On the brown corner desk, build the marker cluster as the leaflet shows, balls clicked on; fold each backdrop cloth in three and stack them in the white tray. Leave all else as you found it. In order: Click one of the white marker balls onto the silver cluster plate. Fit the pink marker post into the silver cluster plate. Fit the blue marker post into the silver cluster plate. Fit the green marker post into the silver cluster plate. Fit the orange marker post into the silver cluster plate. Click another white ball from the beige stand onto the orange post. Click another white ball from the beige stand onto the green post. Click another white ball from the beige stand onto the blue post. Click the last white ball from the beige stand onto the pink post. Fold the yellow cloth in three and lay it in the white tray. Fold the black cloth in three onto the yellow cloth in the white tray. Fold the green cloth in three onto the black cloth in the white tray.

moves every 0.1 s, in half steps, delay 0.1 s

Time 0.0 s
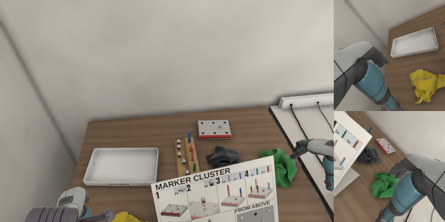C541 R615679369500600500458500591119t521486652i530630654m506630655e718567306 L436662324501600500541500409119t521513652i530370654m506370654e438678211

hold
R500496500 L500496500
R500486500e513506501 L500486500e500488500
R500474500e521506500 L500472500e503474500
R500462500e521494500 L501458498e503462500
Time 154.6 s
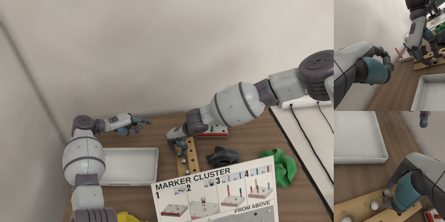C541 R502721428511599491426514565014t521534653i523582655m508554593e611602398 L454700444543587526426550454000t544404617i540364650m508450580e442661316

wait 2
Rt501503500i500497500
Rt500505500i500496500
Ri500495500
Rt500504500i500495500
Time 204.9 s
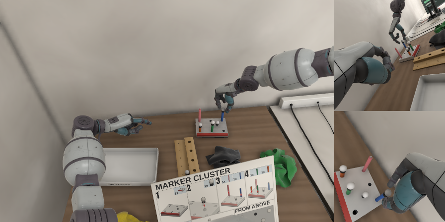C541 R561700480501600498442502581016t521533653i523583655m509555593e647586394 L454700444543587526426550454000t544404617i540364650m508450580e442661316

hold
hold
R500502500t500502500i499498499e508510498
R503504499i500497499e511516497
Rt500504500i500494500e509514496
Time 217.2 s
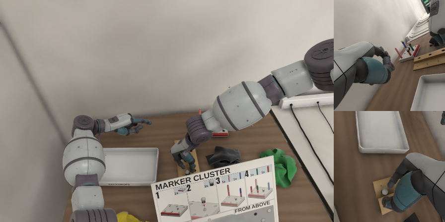C541 R510717403524595480428531562014t521534653i523582655m509554593e613594399 L454700444543587526426550454000t544404617i540364650m508450580e442661316

R498522499
R498518499
R498514499
hold
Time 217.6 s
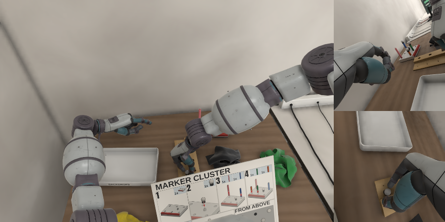C541 R509721403524595480428531562013t521535653i523582655m509554593e612597398 L454700444543587526426550454000t544404617i540364650m508450580e442661316

hold
hold
Rt500503500i500497500
Rt500505500i500496500
Rt500505500i500496500
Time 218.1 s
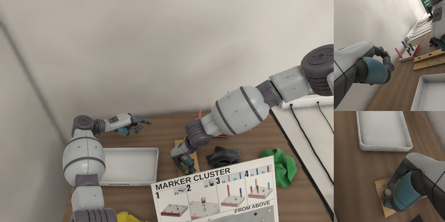C541 R509721403524595480428531562011t521536653i523581655m509554593e612598398 L454700444543586526426550454000t544404617i540364650m508450580e442661316

Rt500505500i501496500
Rt500504500i501496500
Rt500504500i501496500
Rt500501499i500499499m500500499
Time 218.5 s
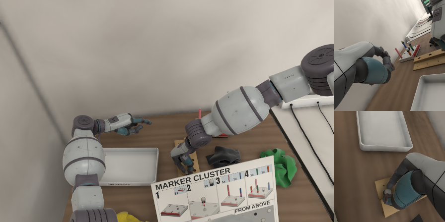C541 R509721403524595480428531562004t521541654i524577655m509554593e612598398 L454700444543586526426550454000t544404617i540364650m508450580e442661316

Rt500505498i500496498m500500497
Rt501508498i501493498m500499496
Rm500500496
Rm500500496
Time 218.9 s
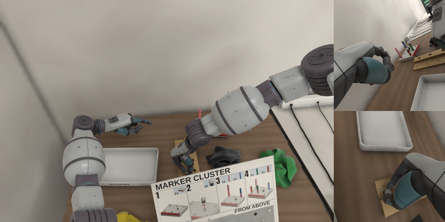C541 R509721403524595480428531562002t521542653i524576654m509554591e612598398 L454700444543586526426550454000t544404617i540364650m508450580e442661316

Rt501507498i501492498m500500496
Rm500500496
Rt501508498m500500496
hold
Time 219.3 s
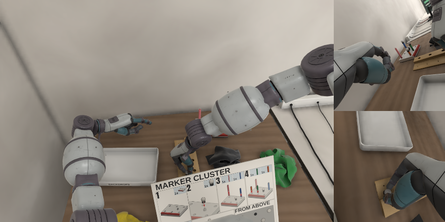C541 R509721403524595480428531562002t521542653i524575655m509554585e612598398 L454700444543586526426550454000t544404617i540364650m508450580e442661316

Rm500500496
hold
R500498500
R500494500m500501498
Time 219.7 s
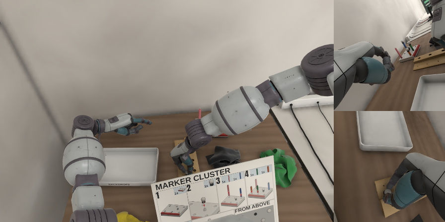C541 R509721403524595480428531562002t521542653i524576655m509554581e612598398 L454700444543586526426550454000t544404617i540364650m508450580e442661316

R500492500
R500490500
R500486500
R500476500e502478501
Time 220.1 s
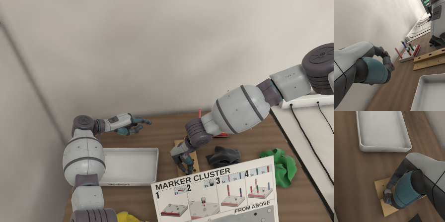C541 R509720403524595480428531562002t521542653i524576655m509555579e613597399 L454700444543586526426550454000t544404617i540364650m508450580e442661316

R501466505e505470503
R503456511e511466502
R507458523e515470502
R513462540498500499500e516472500
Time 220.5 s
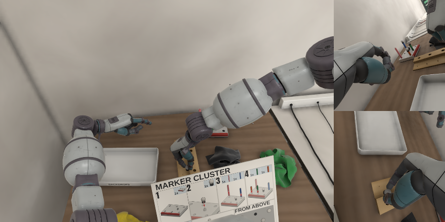C541 R510712404524595480428531562002t521542653i524576655m509555579e614592399 L454700444543587526426550454000t544404617i540364650m508450580e442661316

R518472552e516478500
R519474555
R516474556
R516474556498502499500
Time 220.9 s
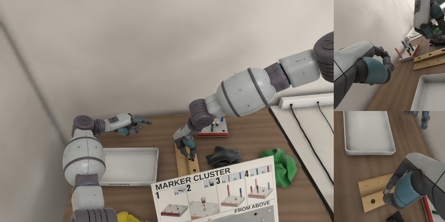C541 R513706414524595479428532561002t521542653i524576655m509555579e617587399 L454700444543586526426550454000t544404617i540364650m508450580e442661316

R518474557
R519474555e512486500
R519474555e509486501
R516474556e509490501
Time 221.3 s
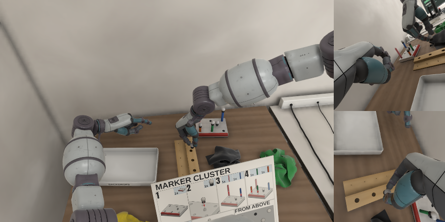C541 R516701425524595478428532562002t521542653i524576655m509555579e621585399 L454700444543586526426550454000t544404617i540364650m508450580e442661316

R518476557498500499500e507496500
R518474557e507496500
R519472555e505496499
R519476555500502500500e505498499
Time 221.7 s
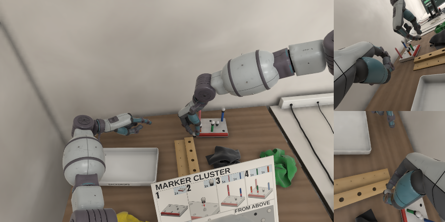C541 R520695438524594478428533561002t521542653i524576655m509555579e622583399 L454700444543586527426550454000t544404617i540364650m508450580e442661316

R518476557500502500500
R518478557
R516484556499500497500
R514490559
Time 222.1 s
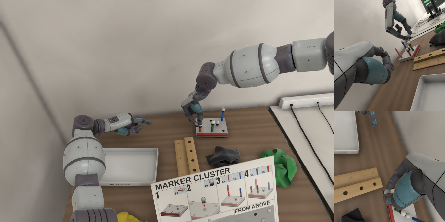C541 R524690449524594477429534562002t521542653i524576655m509555579e623584399 L454700444543587526426550454000t544404617i540364650m508450580e442661316

R511496560e483514502
R515500562e483516502
R512498563e478516501
R512500563e475520499
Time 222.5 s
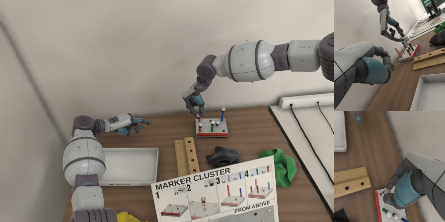C541 R527689462525594476429534562002t521542653i524576655m509555579e620587399 L454700444543587526426550454000t544404617i540364650m508450580e442661316

R513502561e472522500
R513502561e468524500
R511502560e463524499
R510506557e460526497
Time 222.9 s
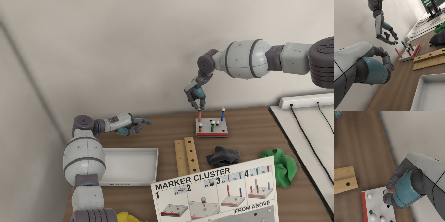C541 R529689475525594476429534562002t521542653i524576655m509555579e614592399 L454700444543587526426550454000t544404617i540364650m508450580e442661316

R509512545
R505520524
R501516510
hold
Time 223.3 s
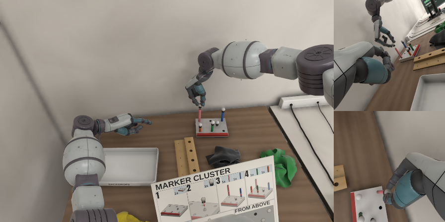C541 R531692482525594476429534562002t521542653i524576655m509555579e607597398 L454700444543587526426550454000t544404617i540364650m508450580e442661316

R502502501
Rt502508498m500501499
hold
R498502499503500499500
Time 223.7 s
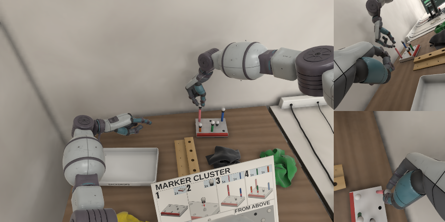C541 R531693483525594477429534562003t522542653i524576655m509556578e606598398 L454700444543586526426550454000t544404617i540364650m508450580e442661316

R498502499507500500500
R498502496509500501500
R500504496509500501500
R499504497
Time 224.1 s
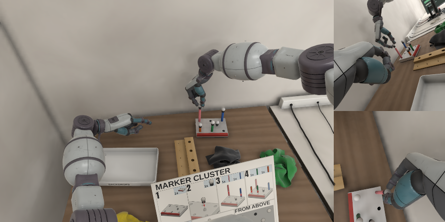C541 R531693482525595481429531564003t522542653i524576655m509556578e608597398 L454700444543586526426550454000t544404617i540364650m508450580e442661316

hold
hold
hold
hold
R501500498
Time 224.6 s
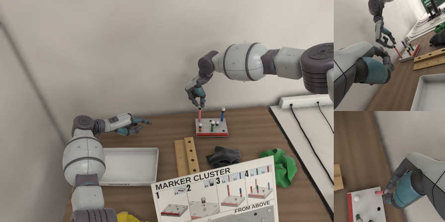C541 R531694482525595483429530564003t522542653i524576655m509556578e610596399 L454700444543586526426550454000t544404617i540364650m508450580e442661316

R500502500
R500504500
R498504499
R500504500
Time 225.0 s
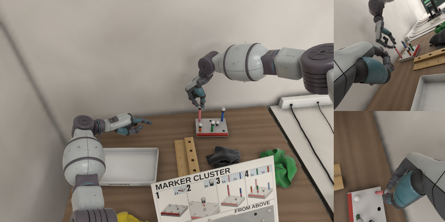C541 R531694482525595483429530564003t522542653i524576655m509556578e610597398 L454700444543586526426550454000t544404617i540364650m508450580e442661316

hold
hold
hold
Rt501506498i500494498
Rt500502500i500498500
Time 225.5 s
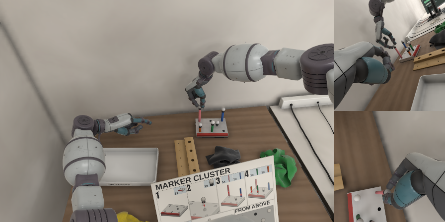C541 R531695482525595483429530564003t522542653i524576655m509556578e610597398 L454700444543586526426550454000t544404617i540364650m508450580e442661316

Rt500499500i500501500
hold
Rt500499500i500501500
Rt500499500i500501500
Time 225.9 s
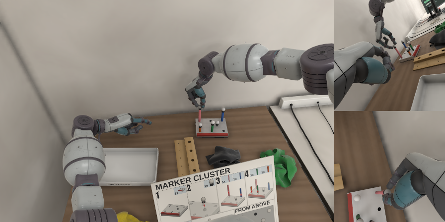C541 R531695482525595483429530564005t522541653i524577655m509556578e610597398 L454700444543586526426550454000t544404617i540364650m508450580e442661316

Rt500497500i500503500
Rt500494500i499505500m500498503
Rm500499505
Ri500502500m500500507
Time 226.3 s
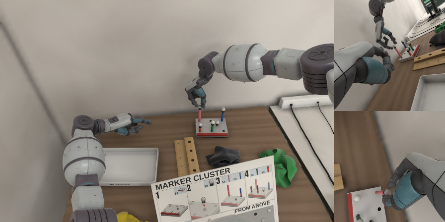C541 R531695482525595483429530564009t522538653i523580655m509555579e610597398 L454700444543586526426550454000t544404617i540364650m508450580e442661316

Rm500500506
hold
Rm500500503
Rm500500503
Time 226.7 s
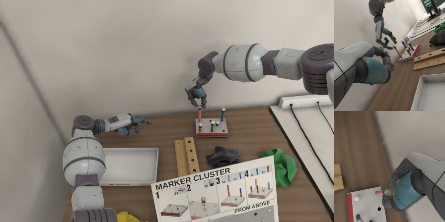C541 R531695482525595483429530564013t521535653i523582655m509554587e610597398 L454700444543586526426550454000t544404617i540364650m508450580e442661316

Ri499500500
Rm500500503
Rm500500503
hold
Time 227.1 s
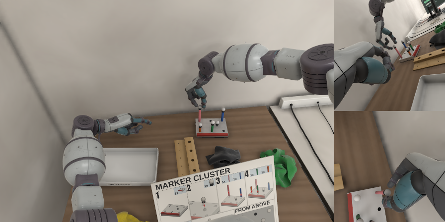C541 R531695482525595483429530564013t521535653i523582655m509554590e610597398 L454700444543586526426550454000t544404617i540364650m508450580e442661316

Rm500500502
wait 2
R500500500504502505500
R501502498507502509500
R505502499511502513500
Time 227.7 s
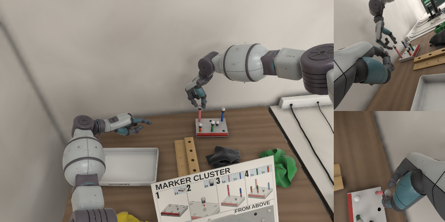C541 R531695482525595483429530564013t521535653i523582655m509554593e611597398 L454700444543586526426550454000t544404617i540364650m508450580e442661316

R506502497512504519500e557490498
R508500498515504523500
R505500496513504521500
R504504498510502518500
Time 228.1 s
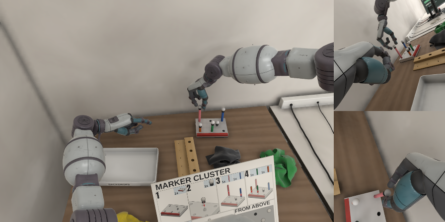C541 R531695482514598490428517568013t521535653i523582655m509554593e621595398 L454700444543586526426550454000t544404617i540364650m508450580e442661316

R501504498508502514500
hold
hold
R500500500
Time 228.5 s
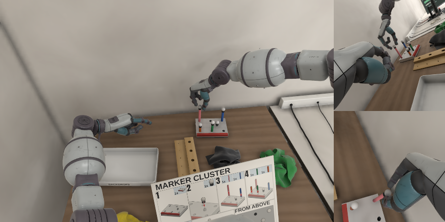C541 R531695482503600497429504570013t521535653i523582655m509554593e628595397 L454700444543586526426550454000t544404617i540364650m508450580e442661316

hold
Rt500501500i500499500
R503500499
R504500500t500502500i500498500
Rt500505500i501495500
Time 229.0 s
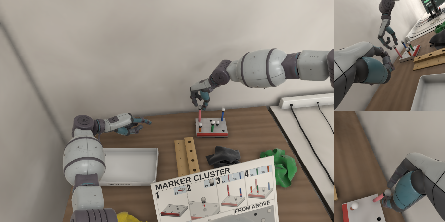C541 R531695482503600497429504570012t522535653i523582655m509554593e628595397 L454700444543586526426550454000t544404617i540364650m508450580e442661316

Rt500505500i501494500
Rt500505500i501494500
Rt500505500i501494500
Rt500503499i500497499
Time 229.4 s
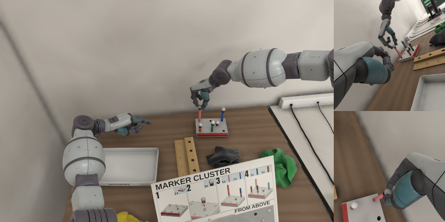C541 R532695482503600497429504570005t522540654i524576655m509554593e629596397 L454700444543586526426550454000t544404617i540364650m508450580e442661316

Rt501507497i501493497m500500497
Rt501511496i502489496m500499496
Rt501512497
Rt501511497m500500496
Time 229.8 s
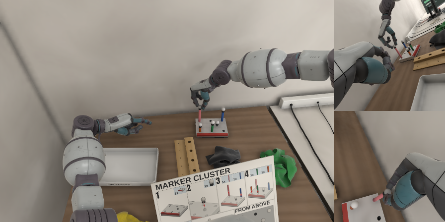C541 R532695482503600497429504570003t522541653i524575655m509554590e629596397 L454700444543586526426550454000t544404617i540364650m508450580e442661316

Rm500500496
Rm500500496
Rm500500496
hold
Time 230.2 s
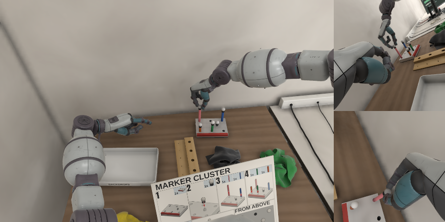C541 R532695482503600497429504570003t522541653i524575655m509554585e629595397 L454700444543586526426550454000t544404617i540364650m508450580e442661316

Rm500500496
Rt502513496i502486496m500501497
Rt502523492i503477491
R501502498t503528489i504472488m500501499
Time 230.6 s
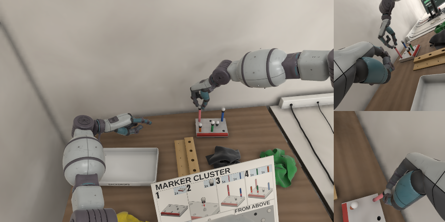C541 R532695482503600497429504570003t522542653i524575655m509555580e629595397 L454700444543586526426550454000t544404617i540364650m508450580e442661316

R501506498t504529489i505471488m500501499
R500508500
R500510500
R500512500m500500499
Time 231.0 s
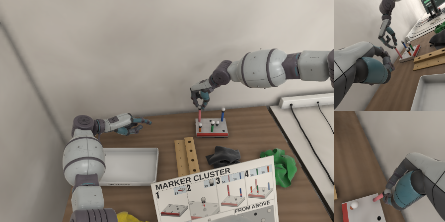C541 R532696482502600497429504570002t521542653i526574655m509556579e629596397 L454700444543586526426550454000t544404617i540364650m508450580e442661316

hold
hold
R501516498
R503520499
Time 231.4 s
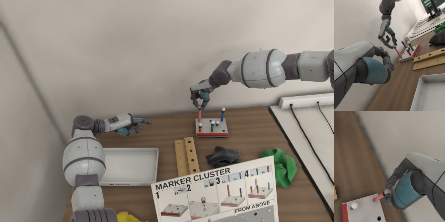C541 R531696482502600498429503570002t520542653i527574655m509556579e628596397 L454700444543586526426550454000t544404617i540364650m508450580e442661316

R503522499t507528489
R501524498
R501524498
Rt505528489
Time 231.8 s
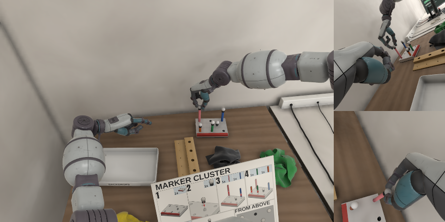C541 R531696482502600498429503570002t520543652i527574655m509556578e628597397 L454700444543586527426550455000t544404617i540364650m508450580e442661316

hold
hold
hold
R501518498t506525491i502474489
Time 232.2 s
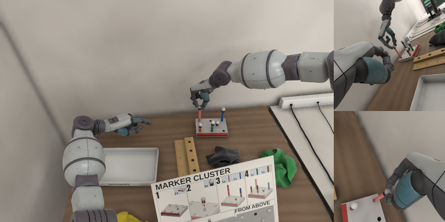C541 R531696482502600498429503570001t518543652i527574655m509556578e628597397 L454700444543586526426550454000t544404617i540364650m508450580e442661316

R501512498t505522493i501478491
R503508499t505519494i500480493
R503502499t505517495i500482494
R503496499t506516495i501484494e502488501
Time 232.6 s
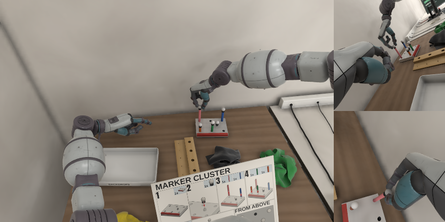C541 R531696482502600498429503570002t517542652i525574654m509556578e628597397 L454700444543586526426550454000t544404617i540364650m508450580e442661316

R501492498i502485495
Rt505515496
Ri502486496
Rt504515496
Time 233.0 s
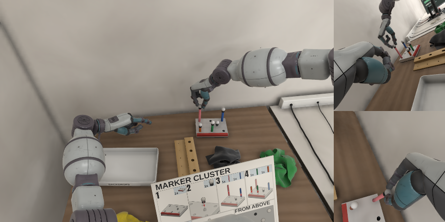C541 R532694482503600497429504570003t518541653i525574655m509556578e629595398 L454700444543586527426550455000t544404617i540364650m508450580e442661316

Ri502487496
hold
hold
Rt502514496
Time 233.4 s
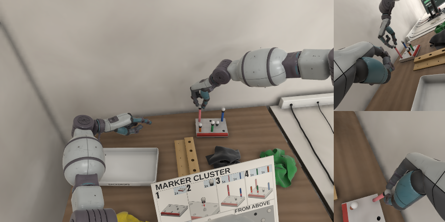C541 R532695482503600497429504570003t519541653i525574655m509556578e629595398 L454700444543586527426550454000t544404617i540364650m508450580e442661316

R500504500
hold
hold
hold
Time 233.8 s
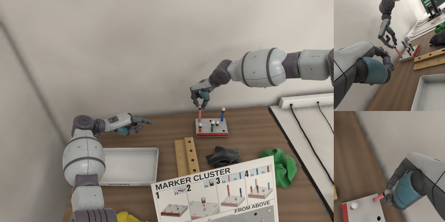C541 R532695482503600497429504570003t518541653i525574655m509556578e629595398 L454700444543586526426550454000t544404617i540364650m508450580e442661316

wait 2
R499504497
R499506497
R498508499
Rt501514496
R500504500
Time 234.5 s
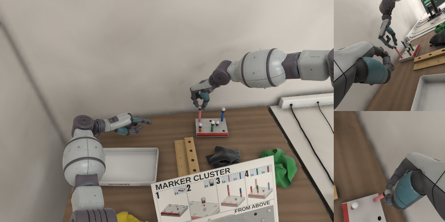C541 R531696482503600497429504570003t518541653i525574655m509556578e628595397 L454700444543586526426550454000t544404617i540364650m508450580e442661316

hold
hold
Rt502510497i501490497
Rt500503499i500497499
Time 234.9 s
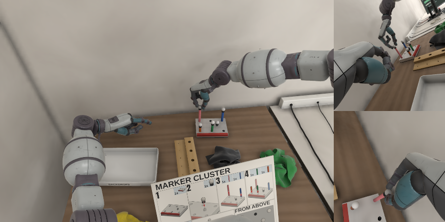C541 R531696482503600497429504570003t517541653i525574655m509556578e628595397 L454700444543586526426550454000t544404617i540364650m508450580e442661316

Rt500499500i500501500
R500502500
Rt500499500i500501500
R500502500i500501500
Rt501497500i500503500
Rt502493500i499507500m500499504
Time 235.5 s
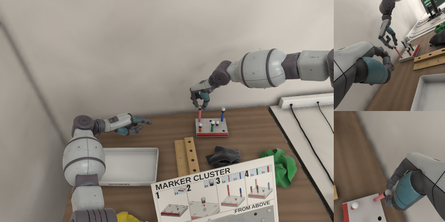C541 R531696482503600497429504570007t517539653i525577655m509556578e628596398 L454700444543586526426550454000t544404617i540364650m508450580e442661316

Rt503494500m500500507
Rt503497501i499503500m500500507
Rm500500508
Rt502501500m500500507
